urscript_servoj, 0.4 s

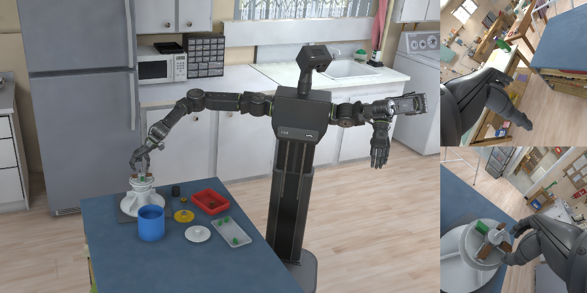R joints 70 90 -82 78 59 -57 64, 431 -685 194, 0 0 -100, 47 -88 0, 44, tips 12 11 105, 20 68 106, 5 67 105, -8 34 55, -18 33 49. L joints 149 64 -129 110 93 -69 43, 502 298 437, 0 0 -100, -100 0 0, 81, tips 13 10 103, 18 -89 104, 3 -90 105, -11 -90 102, -24 -88 86. Torso joints 839. Base. Camera 2071 28 1202, -88 -18 -45, -23 97 4
servoj([1.2174, 1.5687, -1.4378, 1.3649, 1.0299, -0.9883, 1.1134]) # right
rq_move(116) # right
set_thumb([0.012, 0.011, 0.105]) # right
set_index([0.020, 0.068, 0.106]) # right
set_middle([0.005, 0.067, 0.105]) # right
set_ring([-0.008, 0.034, 0.055]) # right
set_little([-0.018, 0.033, 0.049]) # right
servoj([2.6027, 1.1115, -2.2476, 1.9240, 1.6222, -1.2098, 0.7465]) # left
rq_move(0) # left
set_thumb([0.013, 0.010, 0.103]) # left
set_index([0.018, -0.089, 0.104]) # left
set_middle([0.003, -0.090, 0.105]) # left
set_ring([-0.011, -0.090, 0.102]) # left
set_little([-0.024, -0.088, 0.086]) # left
set_torso([0.839])
set_base([0.000, 0.000, 0.0000])

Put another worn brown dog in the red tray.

servoj([1.1992, 1.5673, -1.4525, 1.3604, 1.0338, -0.9505, 1.1124]) # right
rq_move(185) # right
set_thumb([0.012, 0.024, 0.105]) # right
set_index([0.020, 0.056, 0.106]) # right
set_middle([0.005, 0.055, 0.105]) # right
set_ring([-0.009, 0.034, 0.055]) # right
set_little([-0.018, 0.033, 0.050]) # right
